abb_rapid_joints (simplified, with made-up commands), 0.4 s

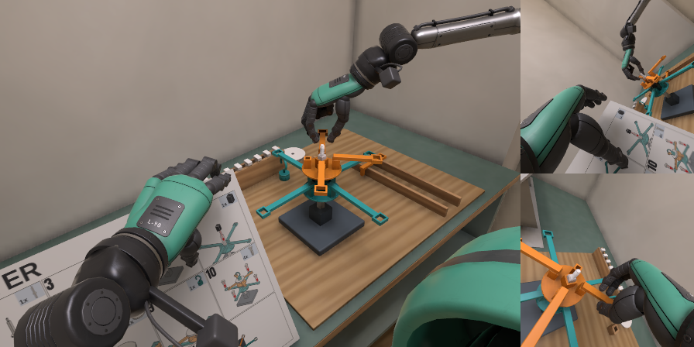R joints 117 51 -109 108 91 -41 14, 536 -87 206, 10 7 -99, 70 70 12, 16, tips 15 31 125, 24 61 125, 7 62 126, -10 43 56, -22 42 51. L joints -5 40 37 134 102 -67 -46, 405 250 266, 54 -39 -74, -34 70 -62, 96, tips 15 12 123, 21 -106 124, 4 -106 125, -13 -107 122, -28 -104 102. Torso joints 253. Base. Camera 75 360 565, 70 -43 -57, -57 -82 -9
T_ROB_R: MoveAbsJ [117.3,51.4,-108.8,107.8,91.1,-40.8,13.5], v10, fine, tool0;
T_ROB_R: g_MoveTo 15.9;
T_ROB_R: Set_thumb [14.8,30.7,124.7];
T_ROB_R: Set_index [24.4,61.4,125.3];
T_ROB_R: Set_middle [6.6,61.7,125.6];
T_ROB_R: Set_ring [-10.5,43.0,55.7];
T_ROB_R: Set_little [-22.0,41.9,50.5];
T_ROB_L: MoveAbsJ [-5.0,39.7,37.2,133.9,101.5,-66.8,-46.0], v10, fine, tool0;
T_ROB_L: g_MoveTo 96.0;
T_ROB_L: Set_thumb [15.1,12.0,123.1];
T_ROB_L: Set_index [21.1,-105.7,124.2];
T_ROB_L: Set_middle [4.0,-106.2,125.3];
T_ROB_L: Set_ring [-12.5,-106.9,121.5];
T_ROB_L: Set_little [-28.1,-104.4,102.2];
Set_torso [253.2];
Set_base [0.0,0.0,0.0];

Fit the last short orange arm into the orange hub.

T_ROB_R: MoveAbsJ [118.1,51.7,-107.9,107.9,92.2,-42.1,13.1], v30, fine, tool0;
T_ROB_R: g_MoveTo 17.3;
T_ROB_R: Set_thumb [14.9,30.1,124.7];
T_ROB_R: Set_index [23.4,63.1,125.4];
T_ROB_R: Set_middle [6.6,63.1,125.7];
T_ROB_R: Set_ring [-9.9,40.3,62.2];
T_ROB_R: Set_little [-21.2,39.9,56.1];
T_ROB_L: MoveAbsJ [-5.0,39.7,37.3,133.9,101.5,-66.8,-46.0], v10, fine, tool0;
Set_base [-0.1,0.0,0.0];
